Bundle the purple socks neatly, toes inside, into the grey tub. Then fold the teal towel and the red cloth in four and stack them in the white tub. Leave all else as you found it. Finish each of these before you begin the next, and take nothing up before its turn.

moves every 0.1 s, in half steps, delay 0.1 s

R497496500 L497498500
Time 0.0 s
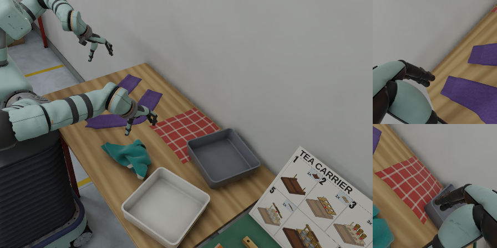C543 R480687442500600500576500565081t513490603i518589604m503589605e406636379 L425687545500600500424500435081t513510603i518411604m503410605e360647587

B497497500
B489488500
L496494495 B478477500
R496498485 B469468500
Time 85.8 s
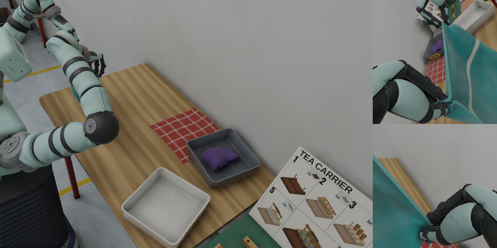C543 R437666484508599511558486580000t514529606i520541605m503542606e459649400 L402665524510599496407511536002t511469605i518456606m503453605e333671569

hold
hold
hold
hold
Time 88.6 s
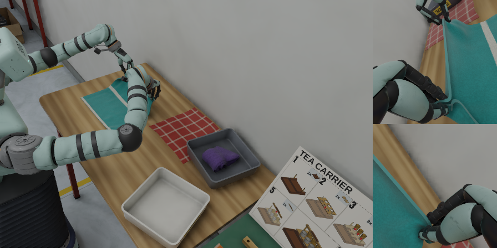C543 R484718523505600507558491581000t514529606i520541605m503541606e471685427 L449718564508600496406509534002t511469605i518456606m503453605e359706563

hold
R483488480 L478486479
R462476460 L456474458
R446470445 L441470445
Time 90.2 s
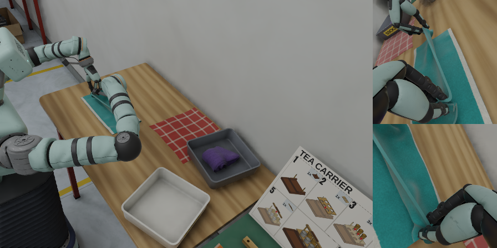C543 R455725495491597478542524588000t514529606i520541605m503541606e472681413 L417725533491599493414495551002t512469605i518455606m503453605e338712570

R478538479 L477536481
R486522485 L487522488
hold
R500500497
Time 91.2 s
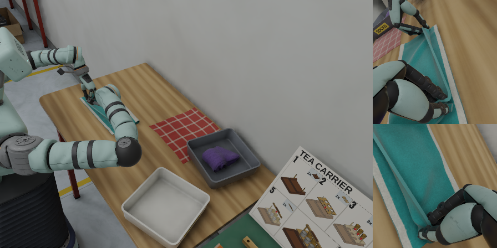C543 R449734491490597478542524588000t514529606i520541605m504541606e473684411 L411734529490599493414495551002t512469605i518455606m503453605e334717569

Rt498480499i500526501m500530501 Lt500522500i500477499m500479500
Rt499477499i500527500m500525500 L498498499t500524500i500480499m501482500
Rt500485499i498519498 Lt500515499i500485498m500488499
Ri498512497m500508498 Li500493499
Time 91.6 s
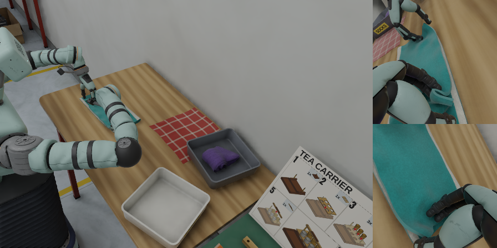C543 R449734490490597478541524588037t513514605i519561607m503565606e473684410 L411734529490599493414495551038t513486605i518436606m503435606e334717569

Ri498508498m500505499 Li500497500
Ri499506498m500504499 Lm500499500
hold
hold
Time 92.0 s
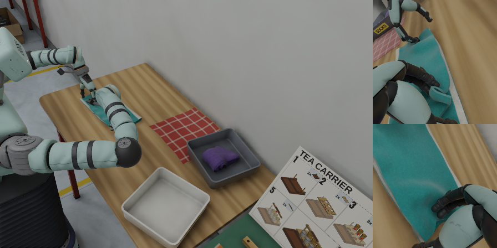C543 R449734490490597478541524588053t513508604i517573604m503572604e473684410 L411734529490599493414495551050t513492604i518429606m503430605e334717569

Ri500501500
R498496499i500500501m500500501 L498496499
R498490499i501499501 L498490499
R498482499m501499501 L498482499
R498470499i501498501 L498470499
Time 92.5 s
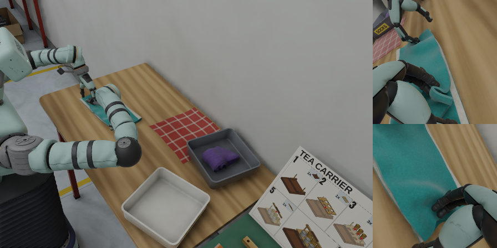C543 R449734490490597478541524588053t513508604i517574605m503573605e473684410 L411733529490599493414495551051t513492604i518429606m503430605e334716569

R497462500500498500500i500498500m500498500 L499458502
R492462511503486500500i500498500 L497444510501500498500
R486468522506472502500 L494434525501502496500e501468506
R482482531509460502500 L490430547500502493500e490472507
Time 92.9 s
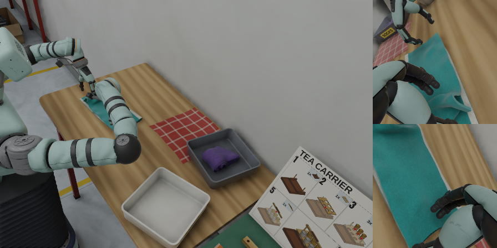C543 R449727492491597478537523590051t513508604i518571605m504571605e472681411 L411725530491599494414495551051t513492604i518429606m503429605e335710571

R480494537512452501500 L487430565500504490500
R476500539513446502500 L487430572501504488500
R475502541513444502500 L488428573503504490500
R475502541513446502500 L487430572503504490500
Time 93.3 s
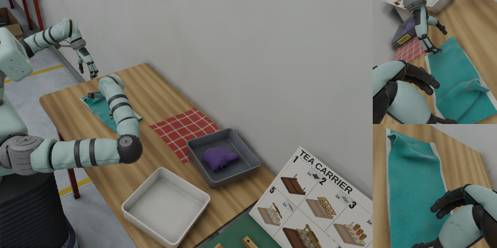C543 R444725501497599485498515599051t513508604i518571605m503571605e473686416 L409708545499600494416502554051t513492604i518429606m503429605e330703572

R476502539513446502500 L485432571501504488500
R477502538513446502500 L488442561502502491500
R479504539513446502500 L492454544502502494500
R481506536512448501500 L495474524501502496500
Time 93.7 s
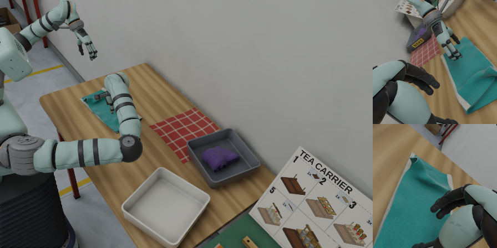C543 R439726511500600493457506590051t513508604i518571605m503571605e472695424 L407695560506600495418508556051t513492604i518429606m503429605e328696573

R482512531512454501500 L498490506501500498500
R481530529507472500500
R484546525
R491542516
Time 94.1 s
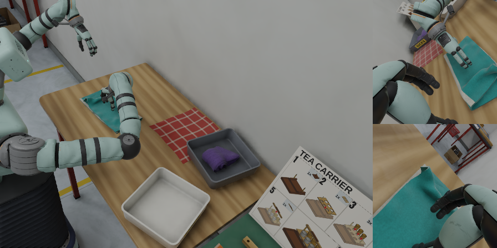C543 R435732519500600499434501575051t513508604i518571605m503571605e469702433 L406693562507600495418509557051t513492604i518429606m503429605e328694573

R496530502
R500514497
hold
Ri500500501
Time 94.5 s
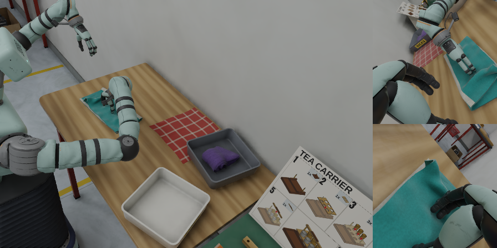C543 R435737520500600500434500575051t512507604i518571605m503570605e468706435 L406692562507600495418508557051t513492604i518429606m503429605e328694573

hold
Rt500501501m500501501
hold
Rt500502500 L501496498
R500508497t500502500m500501501 L504496498
Ri500499500m500499501
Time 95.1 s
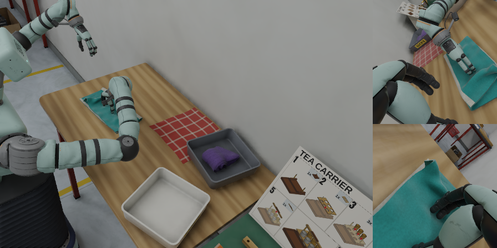C543 R435736520500600500434500575051t513507605i518570606m503570605e468706435 L406693562507600495418508557051t513492604i518429606m503429605e328694573

Rt500507500i500495500m500497500
Rt501508500
Rt501507500
Rt501504500m500497500
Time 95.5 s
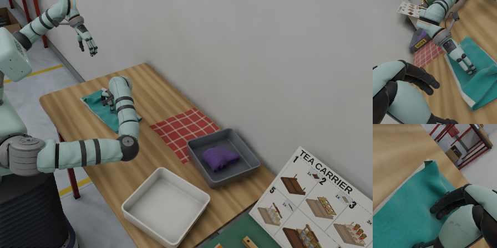C543 R435736520500600500434500575047t512510605i518569606m503569605e468707435 L407693562507600495418508557051t513492604i518429606m503429605e329694573

hold
Rt500502500
Rt500504499i500496499
Rt501508499i500493499m500496500
Rt501512499i500491499m500495500
Rt501512499m500495500
Rt501510499i500492500m500495500
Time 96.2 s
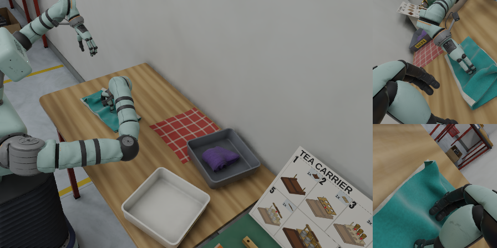C543 R434737520500600500434500575040t513514604i518566605m503566605e468707435 L407692562507600495418508557051t513492604i518429606m503429605e329694573

Rt501509498i500492499m500494499
Rt500507499i500492499m500495500
Rt500506499i500493499m500495500
Rt500505499i500494499m500496500
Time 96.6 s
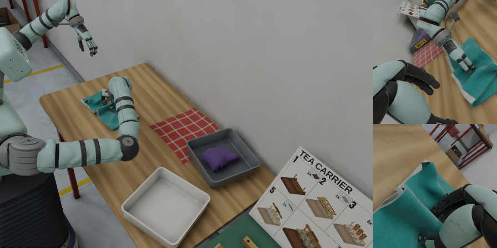C543 R434737520500600500434500575020t513525603i518557604m503559604e468707435 L407692562507600495418509557051t513492604i518429606m503429605e329694573

Rt500505499i500495499m500497500
Ri500495499m500497500
Rt500504499
Rt500504499i500495499m500498500
Rt500505499m500498500
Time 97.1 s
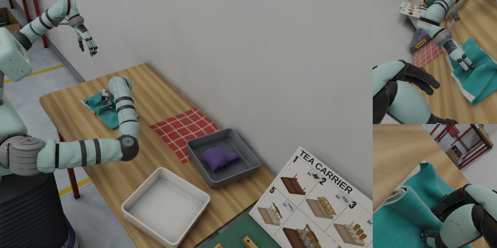C543 R434737520500600500434500575012t513529602i518553604m503554603e468707435 L407692562507600495418509557051t513492604i518429606m503429605e329694573

hold
hold
Rm500498500
hold
Ri500496499
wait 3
R501500496
R501478496
R501452496t500505499
R500438490i500496500m500498500
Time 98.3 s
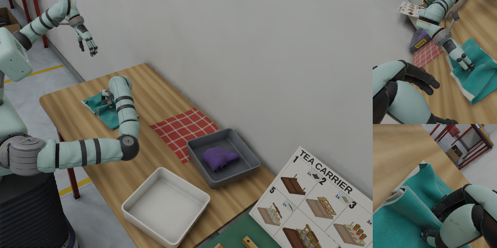C543 R435735520500600500434500575010t513529602i518551604m503553604e468705435 L407693562507600495418508557051t513492604i518429606m503429605e329694573

R500432483
R502424470t500506498i499495499m500497500
R505416459i499495498
R505414452t500507498m500497499
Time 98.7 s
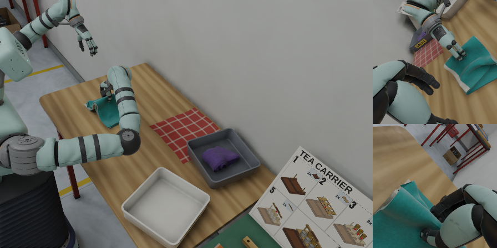C543 R435721517500600500434501576009t513529603i518551604m503552604e470696433 L407692562507600495418509557051t513492604i518429606m503429605e329694573

R506412448500500500500i500495499
R506412445t501507498 L500498497
R506416448
R505428456m500497500
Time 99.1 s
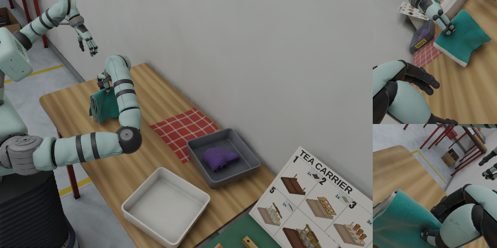C543 R437702506501600500434500576009t513529603i517550604m503551604e471685425 L407692562507600495418509557051t513492604i518429606m503429605e329694573

R502444467t501508498i500495498
R501468481
Ri500494498
Rm500497499
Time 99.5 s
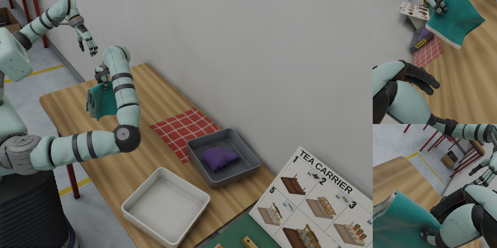C543 R437690499501600500434500576008t513529603i518550604m503550605e471678420 L407692562507600495418508557051t513492604i518429606m503429605e329694573

Rt500509497
hold
hold
hold
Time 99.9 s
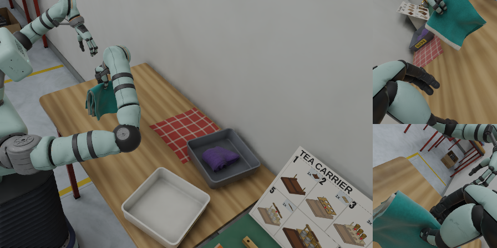C543 R437691499500600500434500576008t513529603i518550604m503550605e471678420 L407693562507600495418508557051t513492604i518429606m503429605e329694573

hold
hold
hold
hold
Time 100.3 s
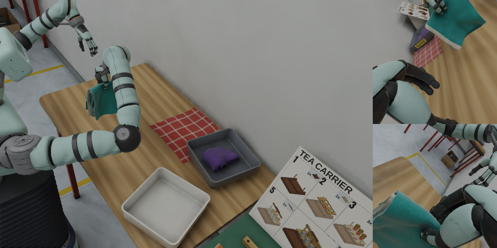C543 R437691499500600500434501575008t513529603i518550604m503550605e471678420 L407693562507600495418508557051t513492604i518429606m503429605e329694573

hold
hold
hold
hold
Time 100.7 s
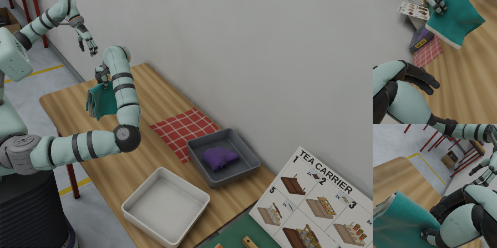C543 R437691499500600500434501575008t513529603i518550604m503550605e471678420 L407693562507600495418508557051t513492604i518429606m503429605e329694573

hold
hold
hold
hold
